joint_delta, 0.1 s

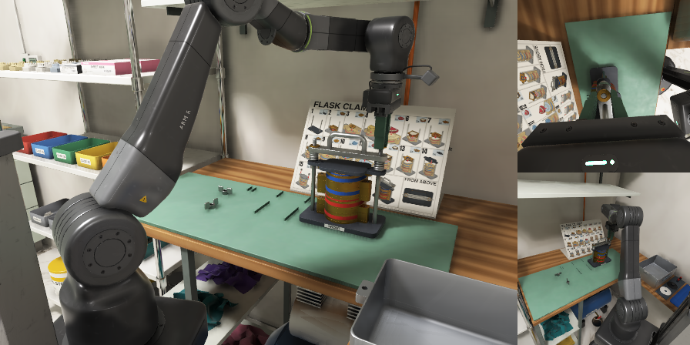R joints 42 41 52 0 87 67, 461 -454 227, 0 0 -100, -95 32 0, 25. Torso joints 482. Base. Camera -401 -358 448, 92 20 -33, 20 -98 -2

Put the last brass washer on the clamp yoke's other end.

R500502506500492500475
